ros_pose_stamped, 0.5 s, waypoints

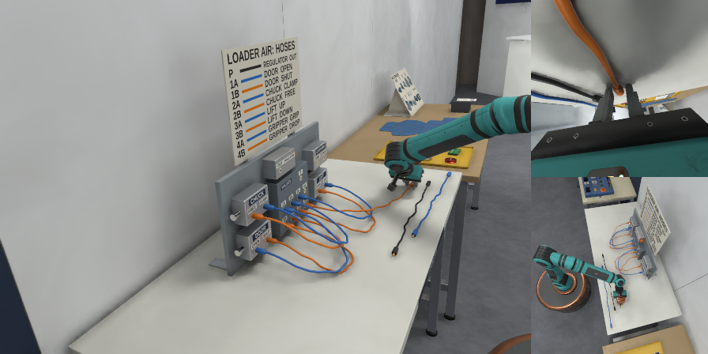R 683 -278 16, 7 -70 -71, 100 10 0, 22. Camera 63 1135 650, 66 -66 -36, -73 -68 -8
pose: {position: {x: 0.6826, y: -0.2776, z: 0.0162}, orientation: {x: 0.620, y: 0.685, z: -0.257, w: 0.284}}
gripper: {position: 0.0223}

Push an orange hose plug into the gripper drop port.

pose: {position: {x: 0.6841, y: -0.2762, z: 0.0342}, orientation: {x: 0.605, y: 0.699, z: -0.251, w: 0.288}}
gripper: {position: 0.0001}
